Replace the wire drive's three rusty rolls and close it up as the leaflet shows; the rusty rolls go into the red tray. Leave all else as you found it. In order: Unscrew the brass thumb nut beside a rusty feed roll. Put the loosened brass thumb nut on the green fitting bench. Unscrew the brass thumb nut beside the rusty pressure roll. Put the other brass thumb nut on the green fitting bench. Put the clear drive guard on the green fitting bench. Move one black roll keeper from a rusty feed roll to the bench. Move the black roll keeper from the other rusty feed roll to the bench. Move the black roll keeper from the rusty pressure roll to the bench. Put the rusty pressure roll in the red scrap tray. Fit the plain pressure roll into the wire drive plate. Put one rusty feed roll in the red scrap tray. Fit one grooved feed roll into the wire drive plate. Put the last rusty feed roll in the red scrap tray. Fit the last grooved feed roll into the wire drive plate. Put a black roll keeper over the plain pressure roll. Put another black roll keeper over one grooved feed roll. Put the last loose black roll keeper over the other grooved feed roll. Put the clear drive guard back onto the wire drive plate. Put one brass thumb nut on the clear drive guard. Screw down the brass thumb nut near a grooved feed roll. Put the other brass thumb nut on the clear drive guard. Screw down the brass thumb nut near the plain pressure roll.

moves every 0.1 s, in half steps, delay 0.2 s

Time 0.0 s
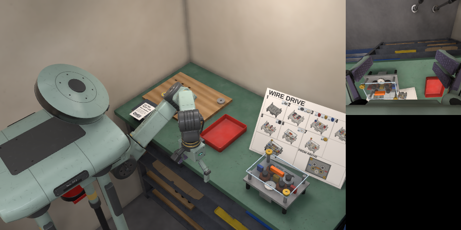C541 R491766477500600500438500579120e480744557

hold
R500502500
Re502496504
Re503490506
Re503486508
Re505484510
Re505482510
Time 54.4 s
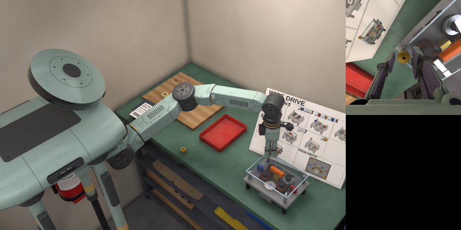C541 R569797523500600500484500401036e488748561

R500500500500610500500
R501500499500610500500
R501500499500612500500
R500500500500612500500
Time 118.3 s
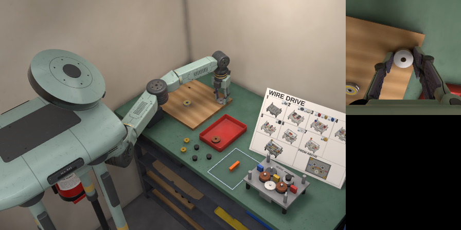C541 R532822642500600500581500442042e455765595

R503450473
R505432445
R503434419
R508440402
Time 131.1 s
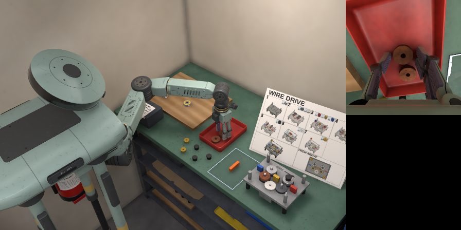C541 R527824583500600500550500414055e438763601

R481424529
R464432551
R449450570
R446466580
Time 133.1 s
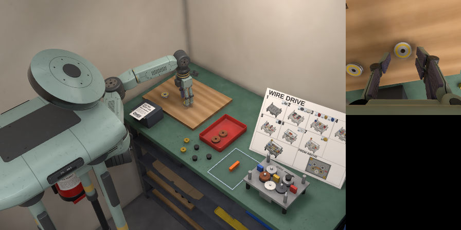C541 R485816642500600499550499414055e404763604

R500500500
R499502501
R499510501
R500520503
R500524503
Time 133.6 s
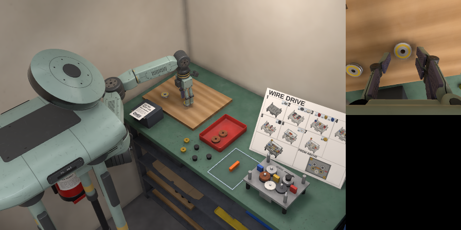C541 R485817642500600500550500414055e404763604

R500524500
R500518500
R500510500
R500504500
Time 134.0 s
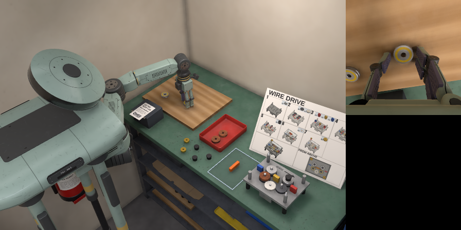C541 R485822643500600500550500414055e404766604

hold
hold
R500500500500500500478
R500498500
hold
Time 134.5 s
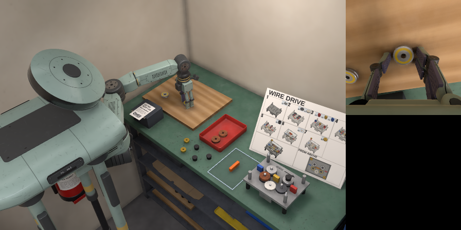C541 R485822643500600500550500414055e404766604

hold
hold
hold
hold
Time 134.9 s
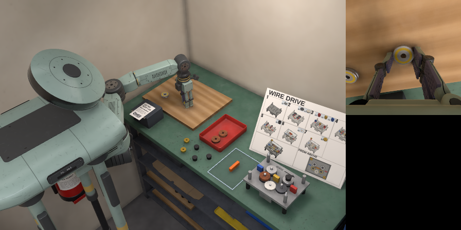C541 R485822643500600500550500414042e404766604

hold
hold
hold
R507476490
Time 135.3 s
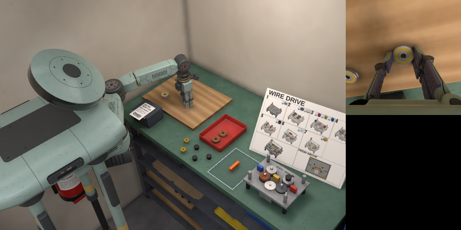C541 R485822643500600500550500414042e404766604

R514454475
R529444448
R542448425
R548456411
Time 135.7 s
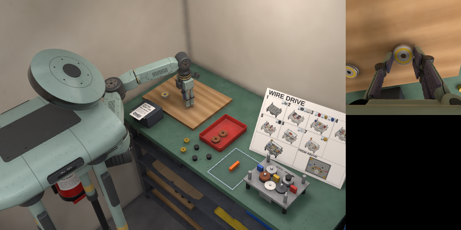C541 R487816639500600500551500414042e404763604

R551462406
R554470406
R552474407e544490499
R554476406
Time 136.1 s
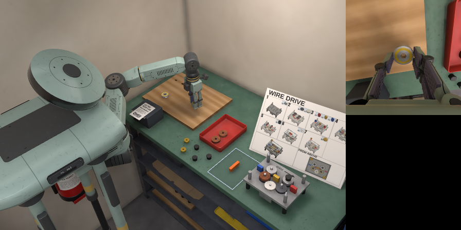C541 R498807620500600500550500414042e409758604

R554478403
R554480403
R554482406
R554484403
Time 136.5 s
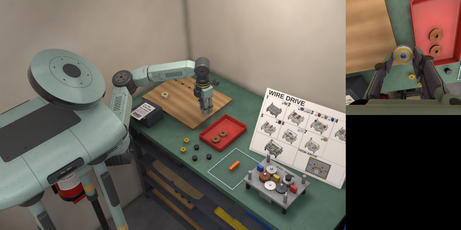C541 R509802600500600500550500414042e419755603

R554486403
R555486401
R554486403
R554488403
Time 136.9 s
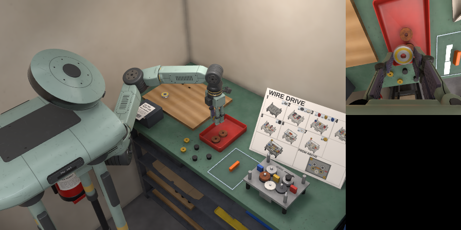C541 R523799577500600500550500414042e436750599

R555488404
R557488403
R555490401
R555492401e579496453
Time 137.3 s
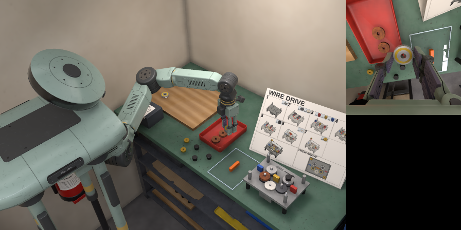C541 R533797559500600500551500414042e448747594

R554492403e577498448
R552494404e574498443
R555494401
R555496401
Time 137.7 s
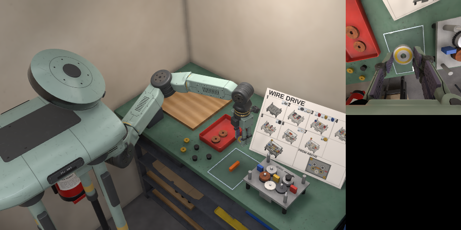C541 R544795538499600500551500414042e465746584

R554496403
R554498403
R555500404
R555504404
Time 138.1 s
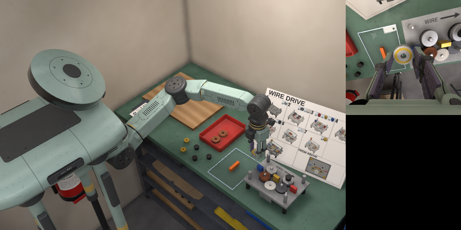C541 R556794517499600500550500414042e480745569

R554508406
R551512409
R547518416
R533524443
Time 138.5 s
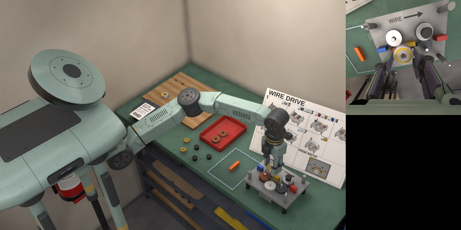C541 R568795496499600500550500414042e493747550

R517526470
R507518490
hold
hold
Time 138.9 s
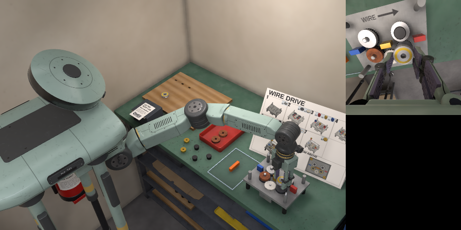C541 R574800485500600500551500414042e499750535

hold
R500502500
R500506500
R500508500
R499510501
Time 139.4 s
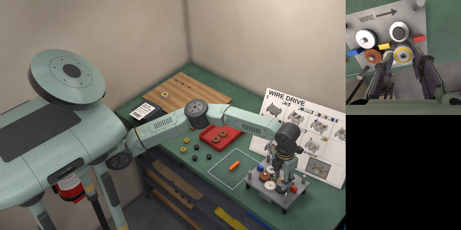C541 R574801485500600500550500414042e499751535

R499510501
R500510500
R500510500
R500512500
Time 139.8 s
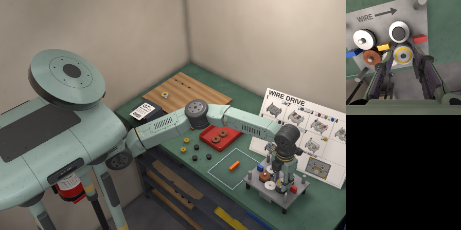C541 R574803485500600499550500414042e499752536

R500510500
R500508500
R500508500
R500508500
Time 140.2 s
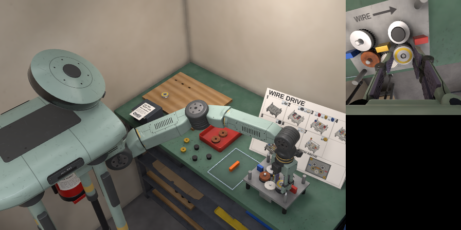C541 R574806485500600500550500414042e499753536

R500510500
R500510500
R500508500500500500514
R500504500500500500508
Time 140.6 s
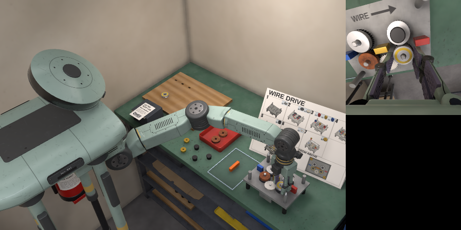C541 R574808485500600500550500414042e499754537

hold
hold
hold
hold
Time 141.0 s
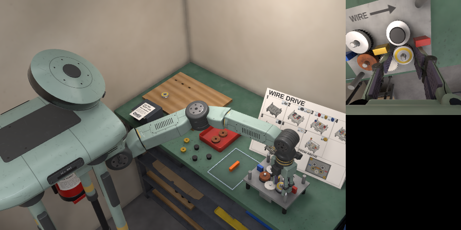C541 R574809485500600500550500414050e499754537

R500478500
R499454501
R499440501
R495444506
R478458524
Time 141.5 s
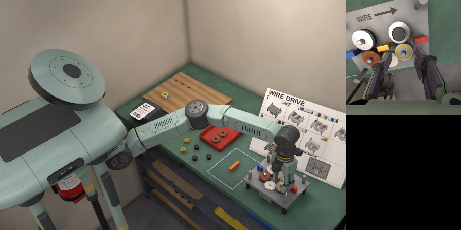C541 R573802485500600500550500414050e499752536

R461476543
R447494560
R445508563
R458522546
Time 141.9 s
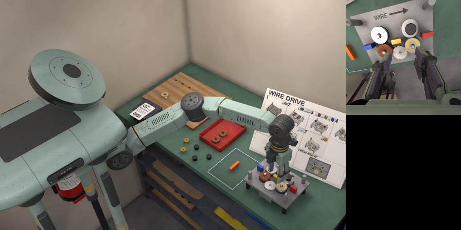C541 R568795492501600500550499414050e496747542

R476528527
R491522510
R497510503
hold
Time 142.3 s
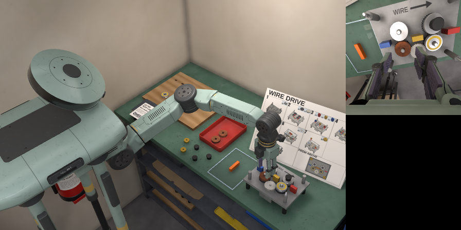C541 R560799500500600500550499414050e490747556

hold
R500510500
R501522499
R500530500
R500530500
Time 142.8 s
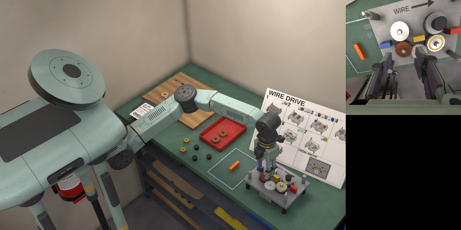C541 R560800500500600500550500414050e490747557

R501526501
R500524500
R500516500
R500510500
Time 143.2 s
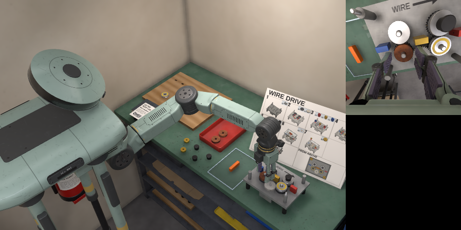C541 R560806500500600500550500414050e490750557

hold
hold
R500500500500500500483
hold
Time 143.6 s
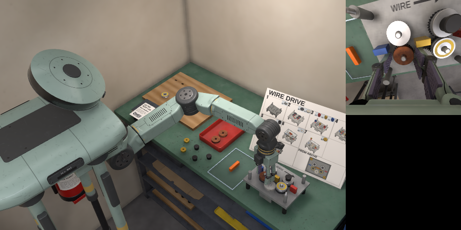C541 R560809500500600500550500414050e490751558

R500498500
hold
hold
hold
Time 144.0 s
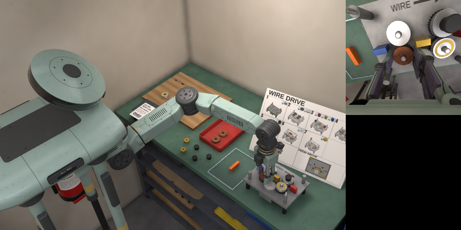C541 R560809500500600500550500414042e490751558

hold
hold
hold
hold
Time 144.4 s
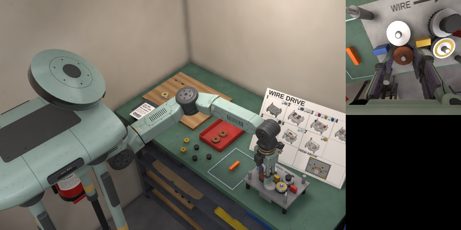C541 R560809500500600500550500414042e490751558

R500480500
R500462500
R497446503
R496444513
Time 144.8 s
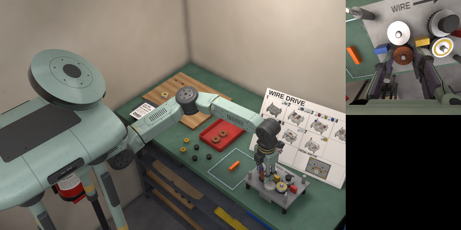C541 R560806500500600500550500414042e490751557

R489446544
R481454574
R475472596e456494563
R472488607
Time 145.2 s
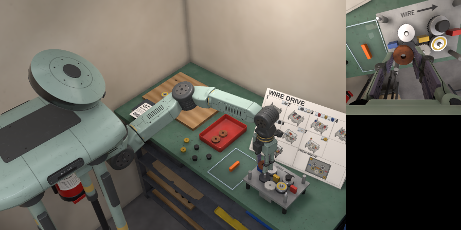C541 R559795506500600500550500414042e488745559

R472502610
R472510610
R472514607
R472518607
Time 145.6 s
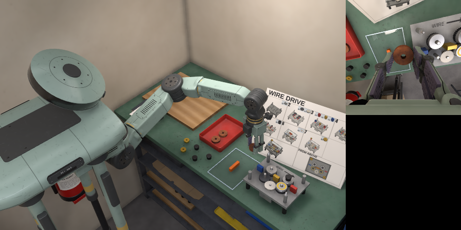C541 R552793532500600499550499414042e474745576

R474522606
R474524606
R474528606
R472532607
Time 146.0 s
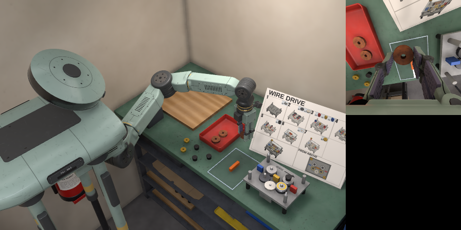C541 R546798555500600499550499414042e462748587

R472534605
R473536603
R475542599
R476546592
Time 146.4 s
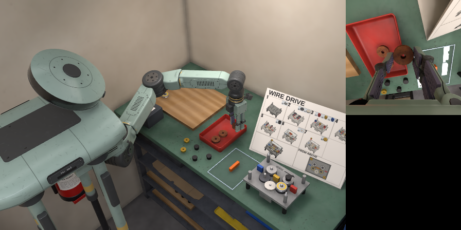C541 R541804574500600499550499414042e454751593

R482546567
R490538537
R496526516
hold
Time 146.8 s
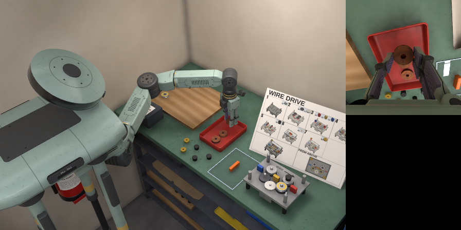C541 R536814591500600499550499414042e447757598

hold
hold
hold
R501522501
R501544501
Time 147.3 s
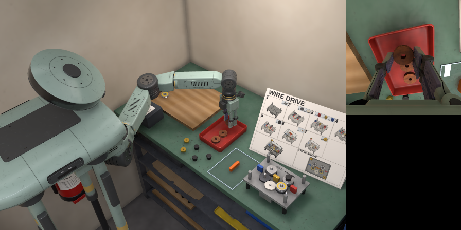C541 R536816592500600500550500414042e446758598

R503548500
R501534499500498500515
R499518499500498500513
hold
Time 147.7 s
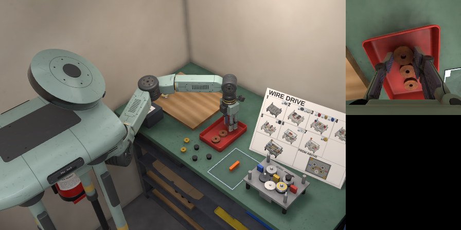C541 R537823592500600500550500414042e446762598

R499502501
hold
hold
hold
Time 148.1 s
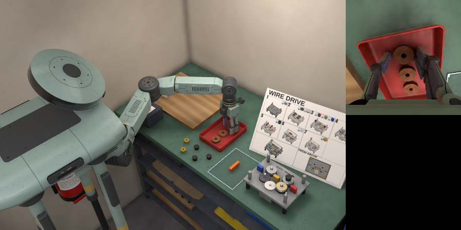C541 R536826592500600500551500414055e446763599

hold
R500478500
R500452500e500482497
R499428501e498472496
R492418509e493464496
R471418525
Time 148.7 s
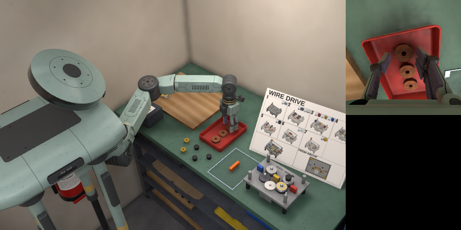C541 R536821592500600500551500414055e446761598

R450430543
R436448558
R429462563
R424472569
